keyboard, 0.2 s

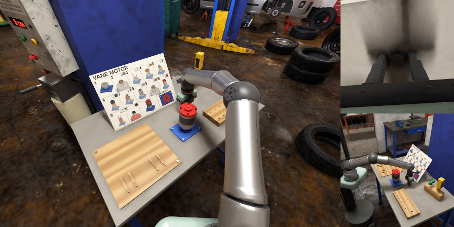R 93 638 679, 0 100 0, 83 0 56, 39. Base. Head 2 45. Camera 644, 0 71 70, 100 0 0

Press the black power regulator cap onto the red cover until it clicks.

> f1
